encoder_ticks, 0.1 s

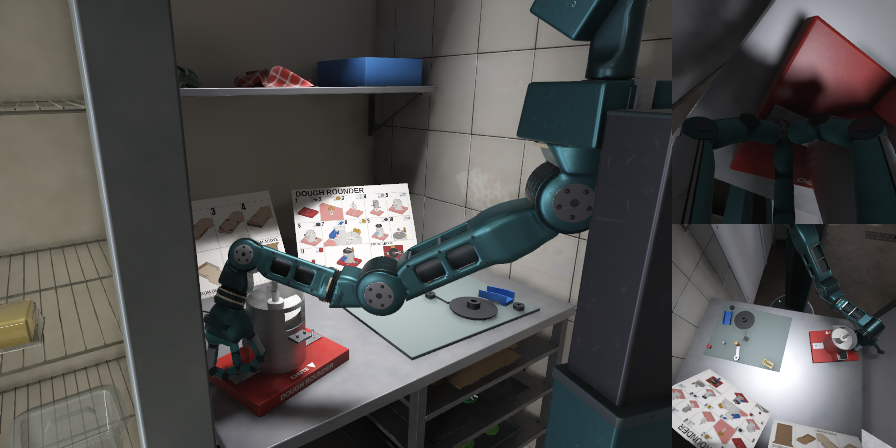R joints -62 52 54 28 -88 124, 318 522 49, 7 -11 -99, 52 -85 12, 10, tips 0 -13 136, 12 7 136, -11 7 136. Torso joints 617. Base. Camera -501 546 601, 92 -26 -29, -27 -96 -1
1344,2637,2665,2365,1046,3460,10,0,-13,136,12,7,136,-11,7,136,617,0,0,2048

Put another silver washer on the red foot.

1344,2635,2657,2365,1055,3455,0,0,-11,135,9,3,134,-8,4,134,617,0,0,2048
